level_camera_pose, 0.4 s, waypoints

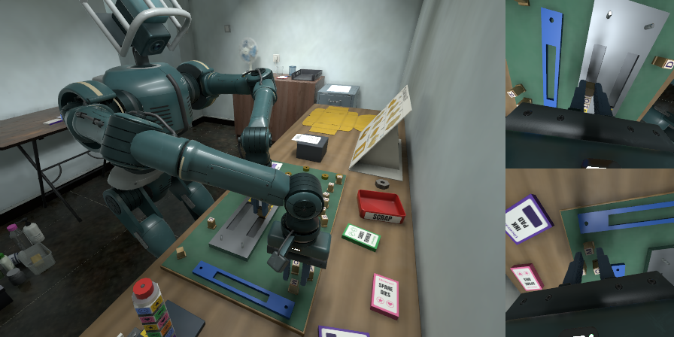R 78 452 323, 0 100 0, -94 0 35, 26. L 12 439 522, 4 100 -2, -90 4 43, 16. Base. Camera 511, -1 51 86, 100 2 0
R520613331500600500406500535026 L503610380504600498410504543016 B500500500

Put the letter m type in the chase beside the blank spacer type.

R520617331500600500406500535026 L503615381506600497410507543000
